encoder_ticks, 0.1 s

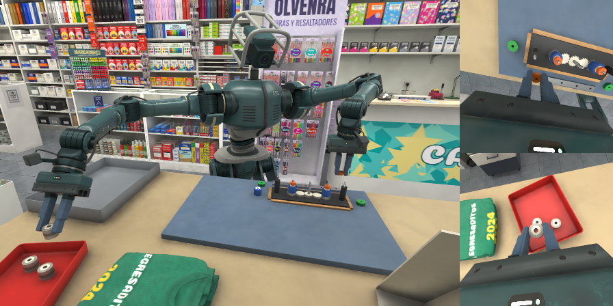R joints 103 86 -109 69 -95 46 13, 488 -709 107, 57 -29 -77, -46 -89 0, 27. L joints 109 29 -110 92 -73 80 27, 486 119 120, 0 0 -100, -53 -85 0, 17. Torso joints 365. Base. Camera 1043 -482 454, -88 32 -35, 34 94 1
3222,3028,807,2828,963,2567,2199,27,3292,2377,798,3099,1212,2956,2356,17,365,0,0,2048

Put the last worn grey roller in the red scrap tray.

3195,3022,796,2822,974,2532,2203,0,3292,2377,798,3098,1212,2956,2356,0,365,0,0,2048
